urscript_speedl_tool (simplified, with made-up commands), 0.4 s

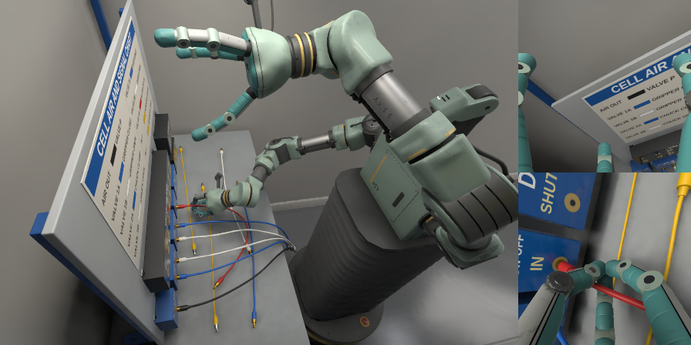R -171 829 570, -79 59 19, 57 81 -13, 0, tips 0 -6 149, 7 5 148, -8 5 148. L -89 196 352, -96 17 -20, -20 0 98, 142, tips 0 82 147, 71 -41 147, -71 -41 147. Base. Camera 1732, 6 74 67, 100 -8 0

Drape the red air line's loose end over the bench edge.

right: speedl(in_tool([0.056, -0.005, -0.019, -0.05, -0.02, -0.03]), a=5)
right: rq_move(254)
right: set_thumb([0.000, 0.026, -0.015])
right: set_index([-0.031, -0.018, -0.022])
right: set_middle([0.031, -0.016, -0.019])
left: speedl(in_tool([0.000, 0.000, 0.000, 0.00, 0.00, 0.00]), a=5)
left: rq_move(0)
left: set_thumb([0.000, 0.000, 0.000])
left: set_index([0.000, 0.000, 0.000])
left: set_middle([0.000, 0.000, 0.000])
set_base([0.000, 0.000, 0.000])
